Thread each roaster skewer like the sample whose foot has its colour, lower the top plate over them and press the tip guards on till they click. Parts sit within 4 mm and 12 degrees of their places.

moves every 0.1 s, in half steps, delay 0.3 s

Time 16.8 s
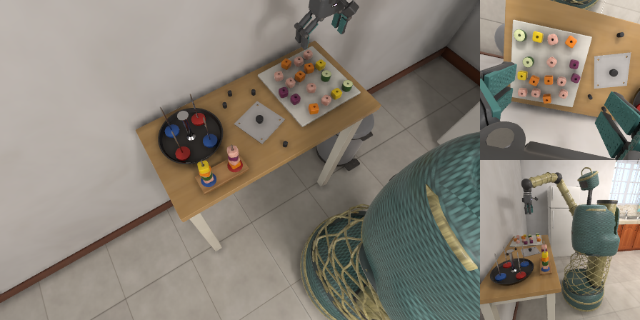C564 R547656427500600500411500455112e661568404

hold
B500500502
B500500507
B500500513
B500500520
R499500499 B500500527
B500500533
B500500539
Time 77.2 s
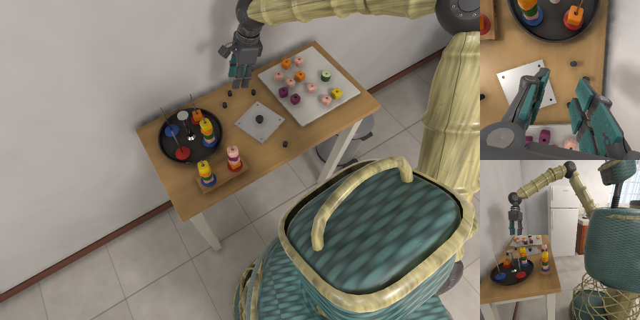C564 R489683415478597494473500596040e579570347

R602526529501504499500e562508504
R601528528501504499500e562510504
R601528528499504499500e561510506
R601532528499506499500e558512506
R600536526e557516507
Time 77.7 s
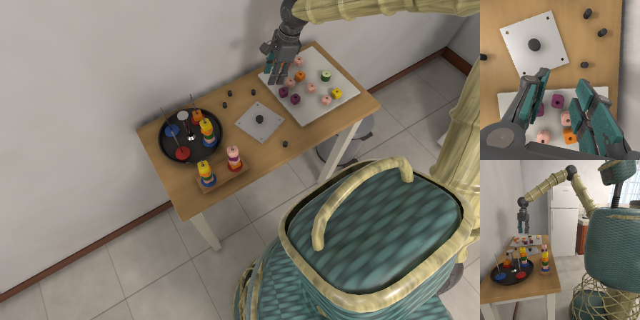C564 R518689423478598495478500597040e598572349

R594538526501504499500e553518509
R587538525501504499500e547518509
R573538520501504499500e537518511
R554536516
R533530509
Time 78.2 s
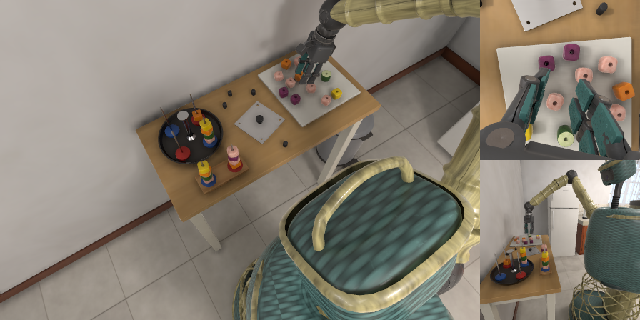C564 R545699431478598496482500598040e615576351

R516524504499502499500
R506514500
hold
hold
hold
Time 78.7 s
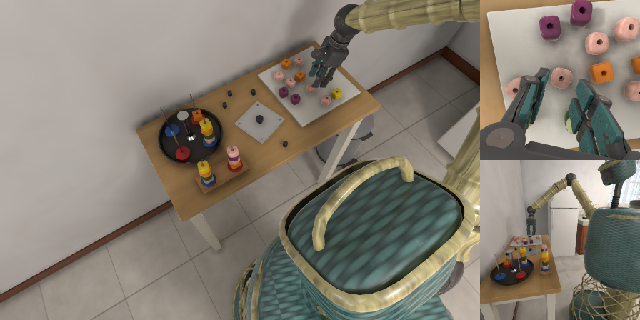C564 R556707434479598496484500599040e622580354

hold
R500510500500502500500
R497522500500506500500
R497532500
R499534499
R500528500e500512514
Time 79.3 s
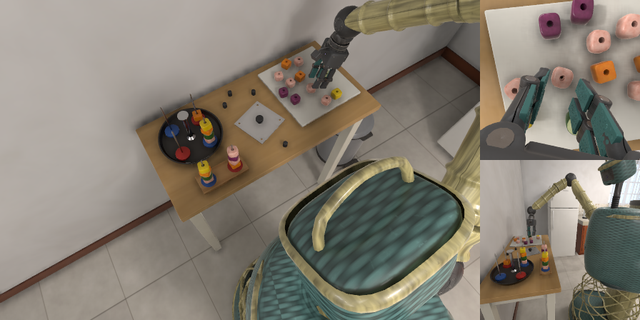C564 R556709434479598496485501599040e621581355

R500520500e502510510
Re500504503
R499502499
R499498499503500500488
hold
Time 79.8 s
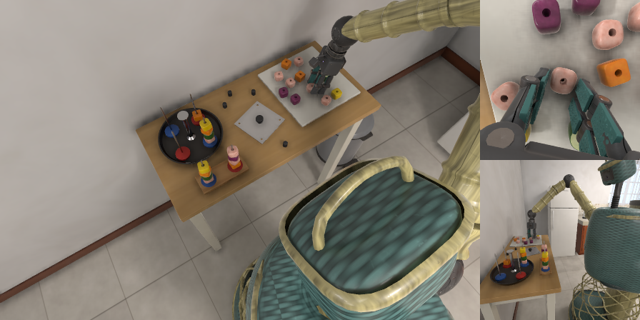C564 R556717434479598496487501599040e620583359

R499498501500500500500
hold
hold
hold
R499480499
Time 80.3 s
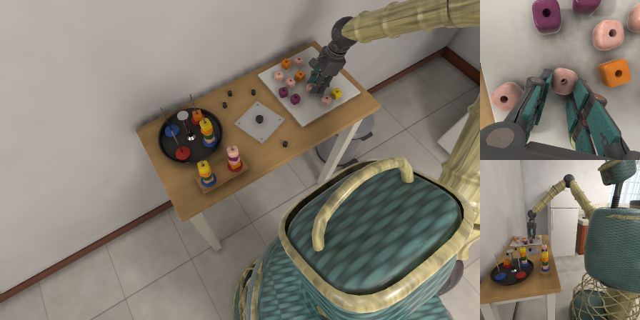C564 R556717434479598497486500599030e619583358

R496458499
R477438492e498476473
R456428485e485470469
R430434480e463468472
R410446475e447472480
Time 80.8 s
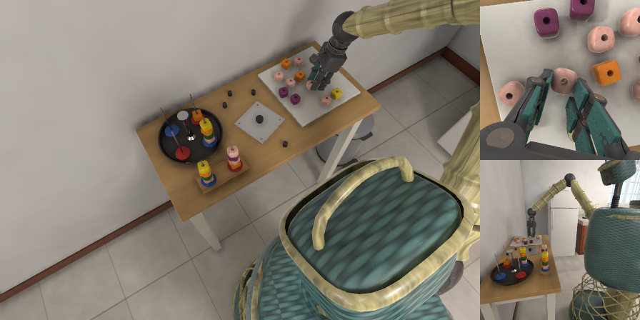C564 R555711434479598497487500599030e619581356

R402456472e442476486
R400462471e440480487
R400466471e439482489
R399468470e439484489
R398468471e436486489
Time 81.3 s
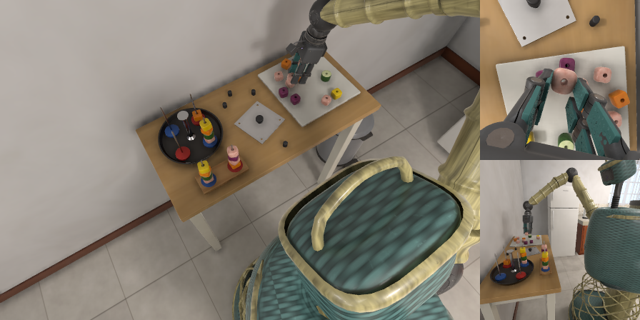C564 R533695428479598497487500599030e609573350

R398470471e436490489
R398474471e436492489
R398474471e433494489
R398476471e433496489
R396476470e433500489
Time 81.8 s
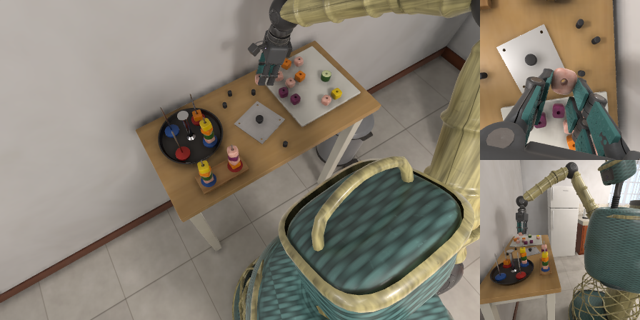C564 R505687420479598497487500599030e590569346

R396480470e433502489
R398480471e433504489
R400480471e435506487
R405484472e439508489
R420488476e447510491
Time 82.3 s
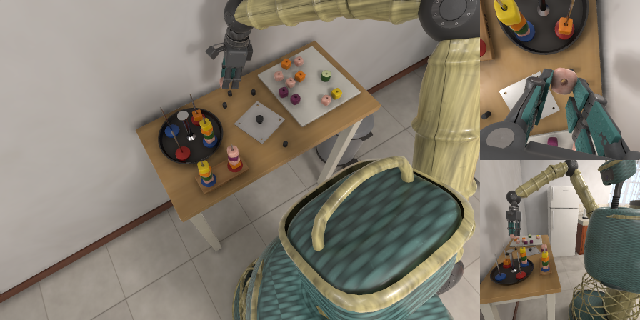C564 R476681411479598497486500599030e571568343

R435492482e457508492
R454496487e470508496
R470500491e482506499
R486502495e492504500
Re499500501
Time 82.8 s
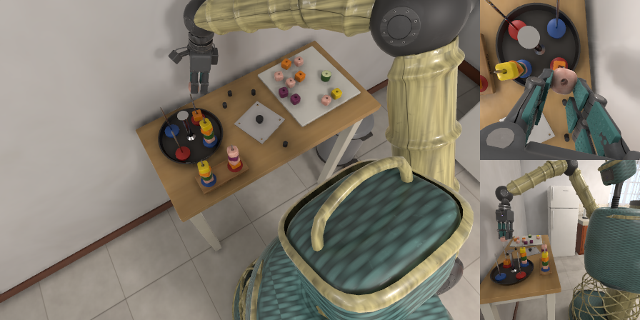C564 R454677405479598497487500599030e554571340

hold
hold
R501510501
R503518503
R501524501
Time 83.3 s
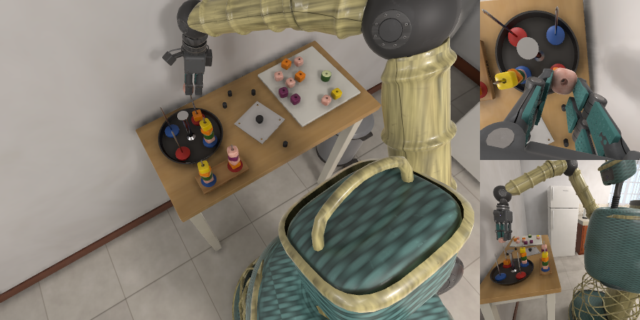C564 R451677404479598497486500599030e551571340

R501532499
R501556499
R500578500e482524524
R500590503e479530530
R501588501e478530529
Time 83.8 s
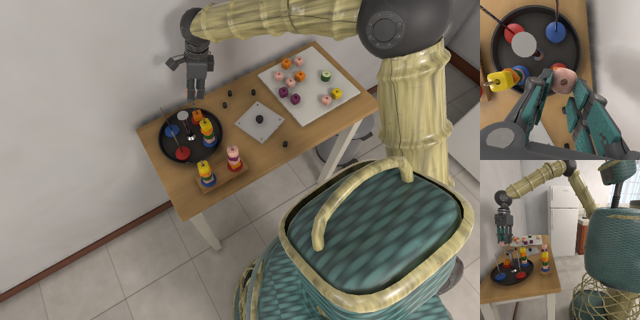C564 R451684404479598497486500599030e550573341

R501568501e481524520
R501546501500502500510e486516514
R501522501e493506507
Re499500501
hold
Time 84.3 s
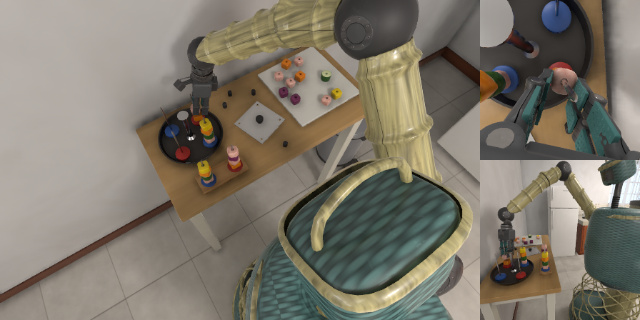C564 R451706404479598497486500599030e545580348

hold
hold
R499480499
R499456499
R501428499
R501408499e528470471
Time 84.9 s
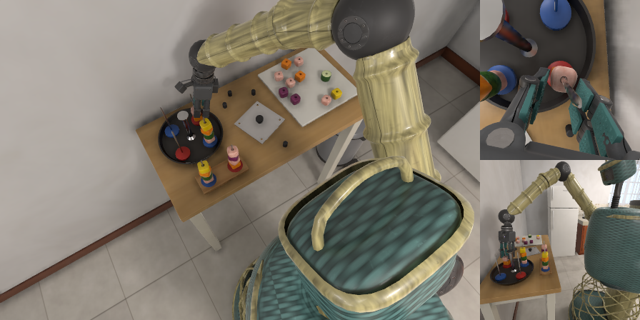C564 R452707405479598497487500599040e544581350

R506398500e533468471
R520404502500502500500e536468471
R554442507500516500500e543466469
R589482514500530500500e549466466
R605508518500536500500e546468467
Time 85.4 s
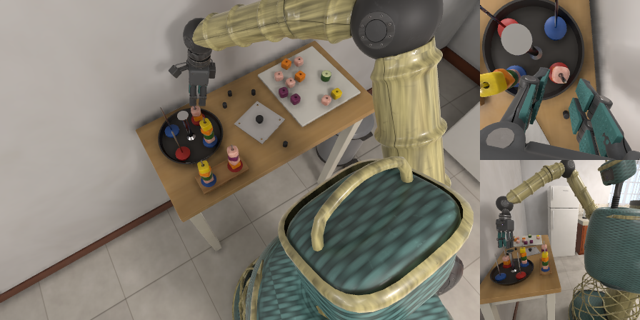C564 R452687405478598497487500599040e550574343

R606516516500538500500e542472468
R604520513499538499500e535476470
R605522515500538497500e528480471
R604526516500538497500
R602528515500538500500
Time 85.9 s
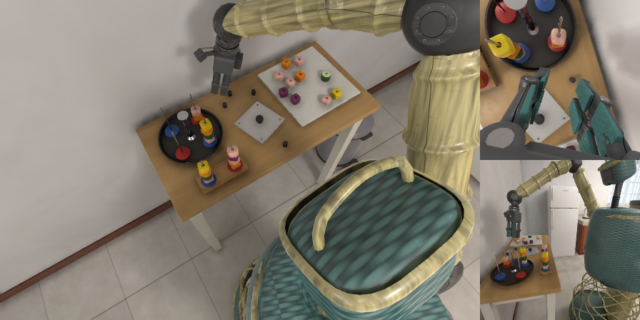C564 R475681408478597503513500599040e562565334

R602532515500538500500
R602534515500538497500e512490484
R599536515500536497500
R598538514501536499500
R594542512501536499500
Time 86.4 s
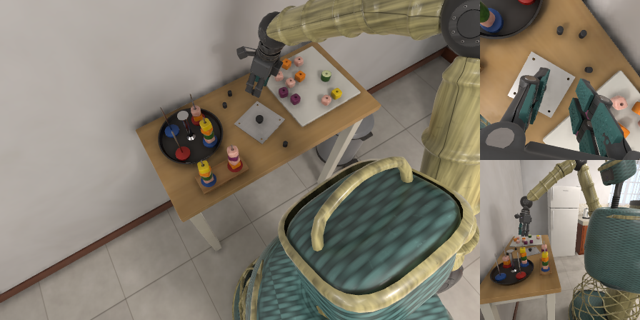C564 R503689412480597510548501588040e570560327

R585544512500534497500
R568544510500530497500e469508506
R551542507500524497500e469508509
R531532505501516499500e479510513
R514526503500508500500
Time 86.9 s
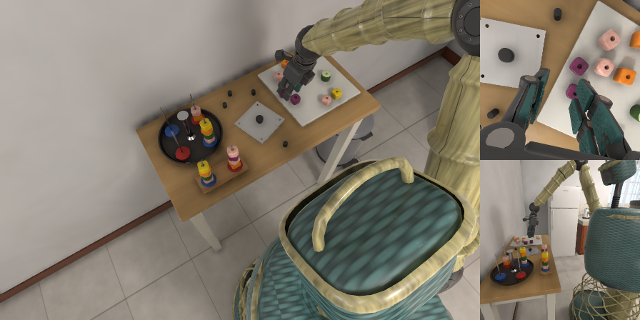C564 R530700416485598516575500566040e572560327

R504514501
R500504500
hold
hold
R500520500500504500500e477508506
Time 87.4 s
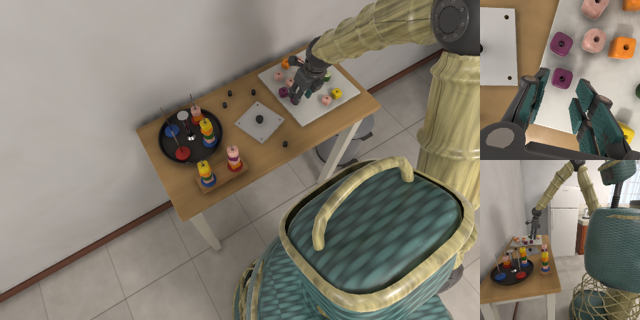C564 R538708417487598518583500556040e568562330

R499538499500506500500e462516516
R499542499e474516522
R500534500500502500500e491512521
R501518499e497508514
Re500502503
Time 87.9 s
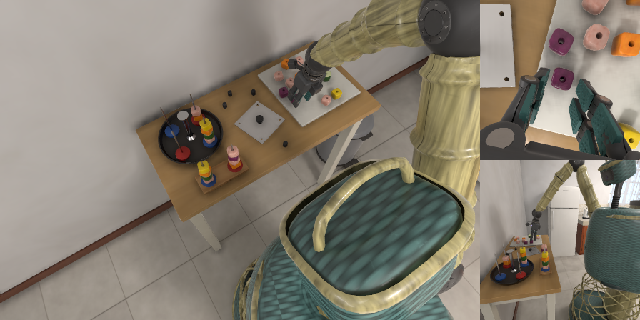C564 R538712417488598518584500554040e564564332

hold
R500498500501500499488
R500500500
hold
hold
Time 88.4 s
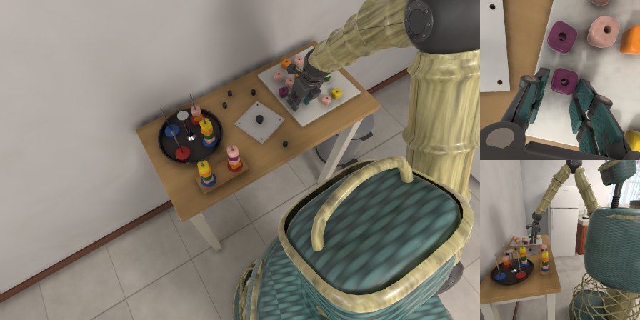C564 R538717417488598518585500553040e562565335

hold
hold
R500482500
R497462500
R484440496500494500500e508478460
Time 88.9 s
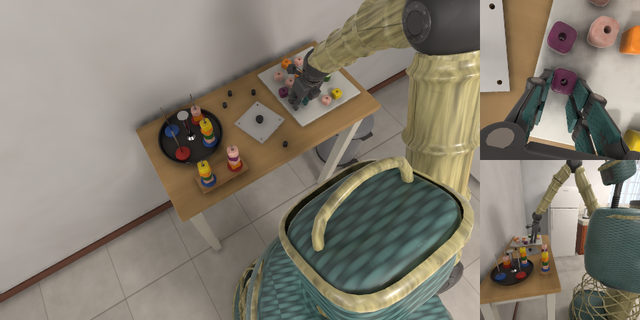C564 R538717417489598519585499553030e562565334

R465426494500486500500
R440430490500478500500
R421442487500474500500
R409452488499472501500
R405458486499470501500e491498489
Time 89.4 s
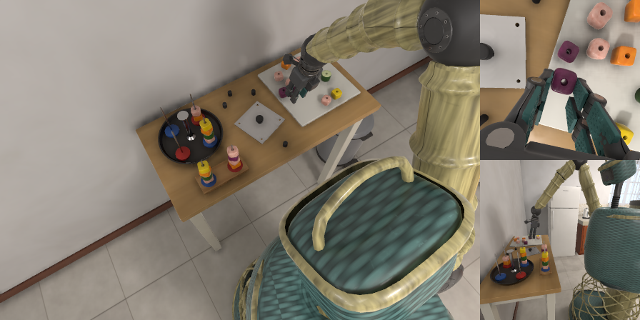C564 R533703416487598518581499559030e562561326

R404462485500470500500e491500495
R402464484500470500500
R402468484499470501500
R402470484499470501500
R401472485499470501500
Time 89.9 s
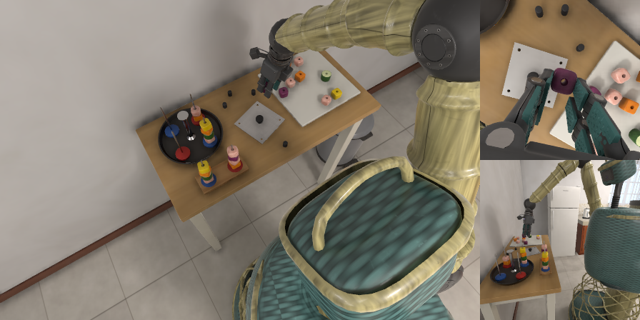C564 R507691412484598514561499579030e558559319

R401472485501470501500e482512516
R401474485501470501500
R402476484499470501500
R404480485499472501500
R411484486499474501500e487520534
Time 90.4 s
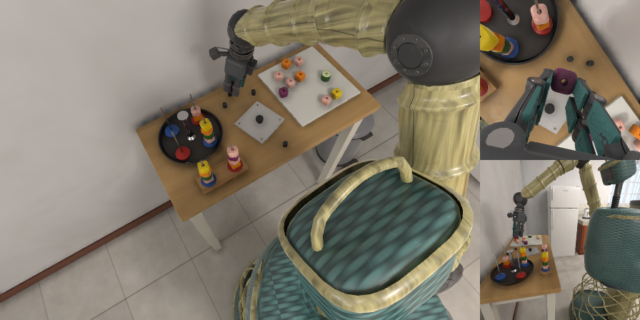C564 R480682408481598508537499593030e552561320

R428486489500478503500e504518542
R443490493500482503500e499516533
R457494495501488501500e490512519
R470500494500494500500
R486500497
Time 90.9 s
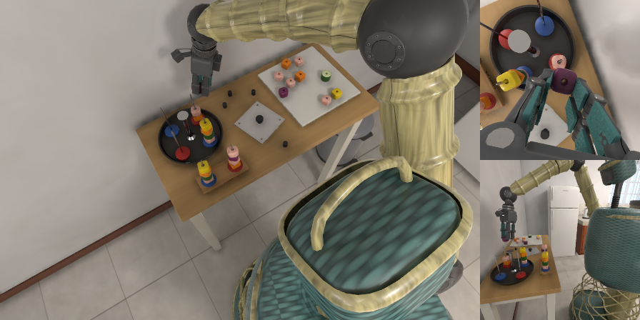C564 R457678404479598503513500599030e547566327

hold
hold
hold
R501508499
R501516499
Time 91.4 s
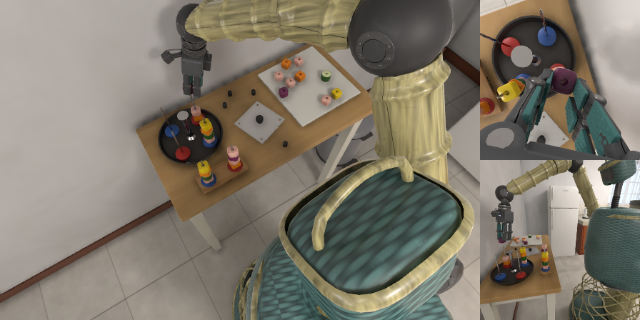C564 R451677403479598502509500600030e544569330

R501522499
R501526499
R500540500
R500556500
R500568500
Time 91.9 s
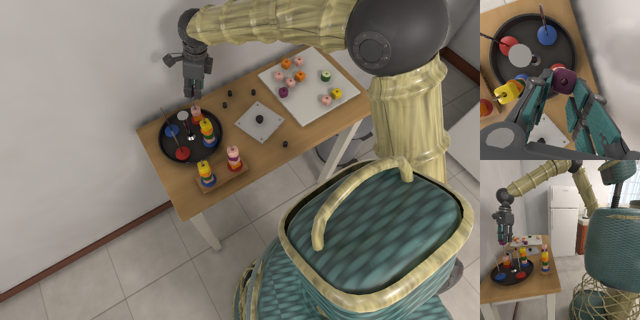C564 R451681403479598502509500600030e544569331

R500570500e495524537
R500556500e511522544
R501536501501500501510e508514530
R501514499
R500504497500500500500
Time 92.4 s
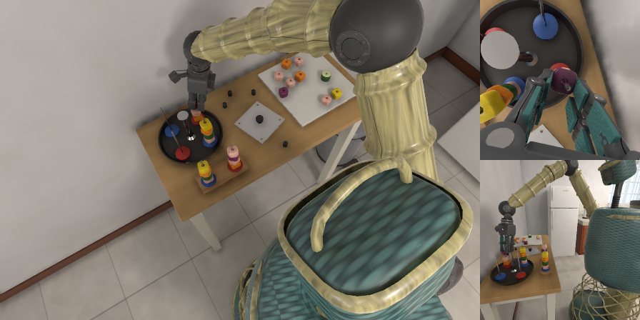C564 R451698403479598502509500600030e541574337

hold
hold
hold
R499498499
hold
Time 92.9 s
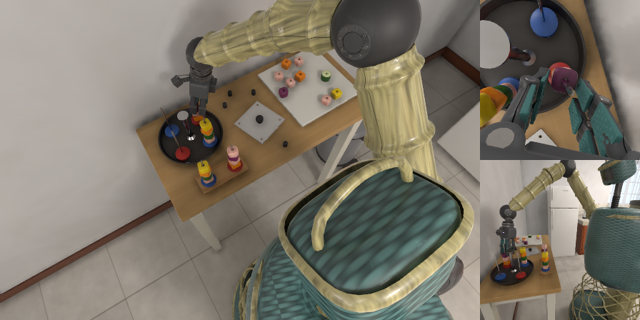C564 R451701403478598502509500600040e542576341

hold
R500482500
R500458500
R500428500
R504410501e528474474
R520412514500498500500e542476488
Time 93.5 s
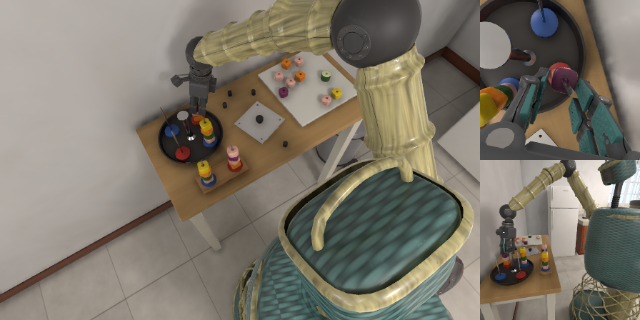C564 R451699403479598502509500600040e542575340

R542430529500494500500
R566464547500488500500
R580490558499484499500
R588506562499484499500e573512551
R589510563500484500500e573514551
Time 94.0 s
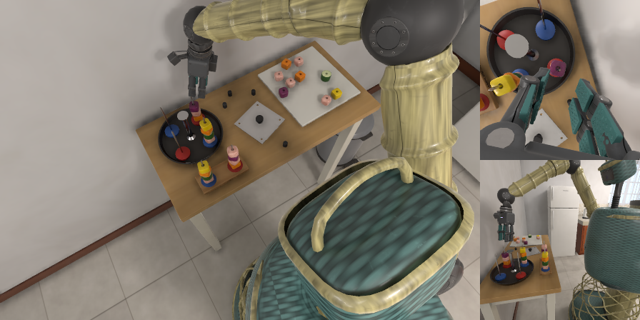C564 R456679406478598502507500600040e551569335

R589512560500484500500e569516547
R586514560500484500500
R586518560500482500500
R588522562500484500500
R586522560500484500500e560530541
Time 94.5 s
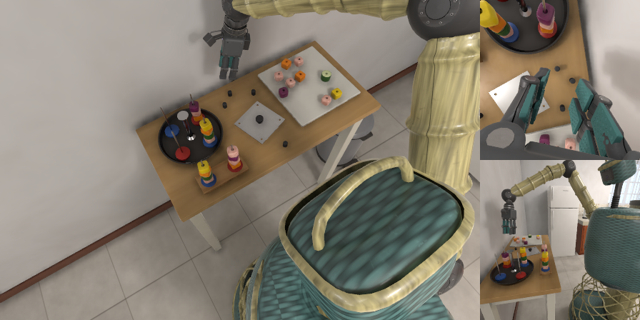C564 R480679423478598498492500600040e571572348

R586522558501484499500e560532541
R585524559501484499500e557534538
R585526559500484500500e555536538
R585530559500484500500e552538539
R585532559501484499500e549540536
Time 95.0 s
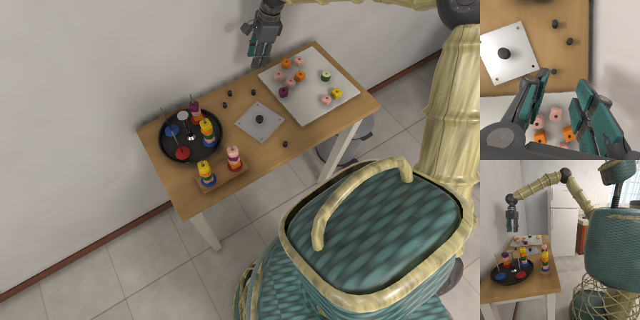C564 R504684439479598495476500597040e588579359

R583534558501484499500e546542536
R582536556500484500500e542544535
R577540552500484500500e537546533
R572542549501484499500e533546532
R556542540501488499500e523540528
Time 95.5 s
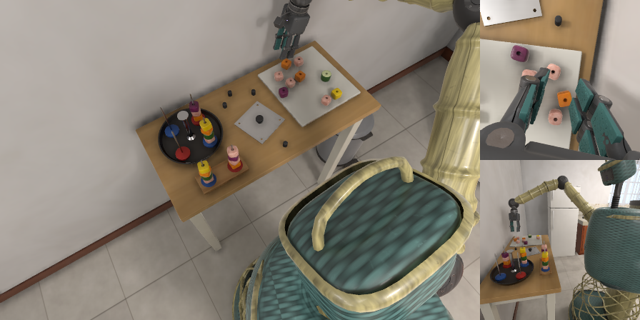C564 R527693456480598492461500592040e603590370

R540540527501490499500e516532524
R523534517
R511524508500496500500
R504514501
hold
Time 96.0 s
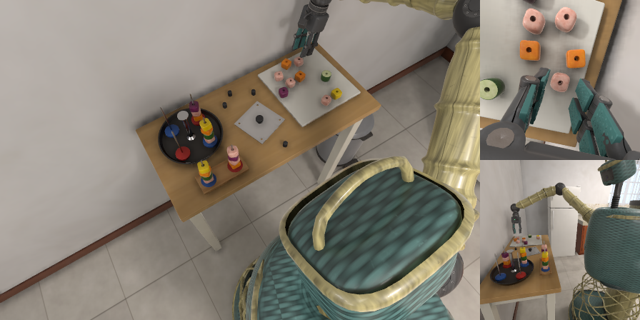C564 R545704468481598489449500586040e612602378

hold
hold
hold
hold
R496510499
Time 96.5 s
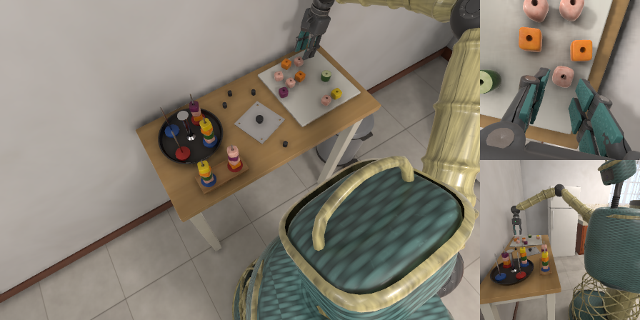C564 R547708469481598488447500585040e612604379

R494522500
R496532502
R499534501
R499528499
R499520499
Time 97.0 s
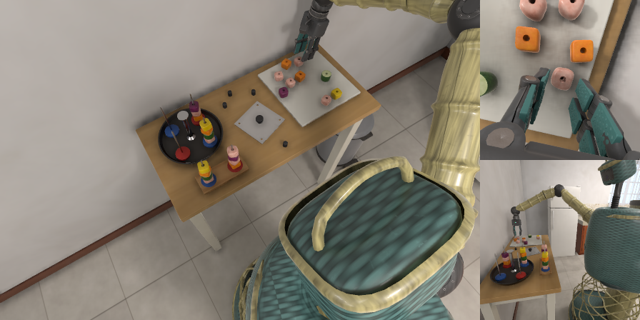C564 R546711469481598488447500585040e612605380

hold
hold
R501498499501500499488
hold
R499500499500500500500
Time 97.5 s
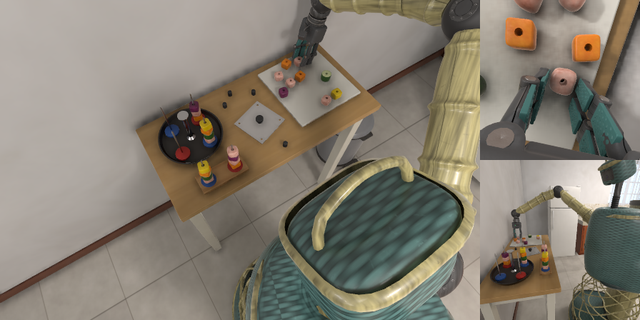C564 R546717469481598488447500585040e611607382

hold
hold
hold
R500482500
R496462499e505488489
R483440489e501476482
